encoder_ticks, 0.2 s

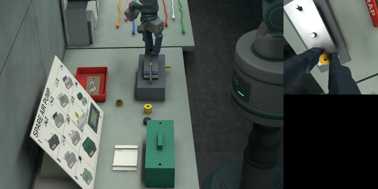R joints 27 31 115 0 34 126, 467 -219 130, 0 0 -100, 47 -88 0, 23. Torso joints 264. Camera 965 1348 1146, -22 -77 -60, -95 30 -2
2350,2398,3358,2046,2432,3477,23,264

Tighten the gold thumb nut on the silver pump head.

2353,2396,3360,2045,2432,3647,0,264
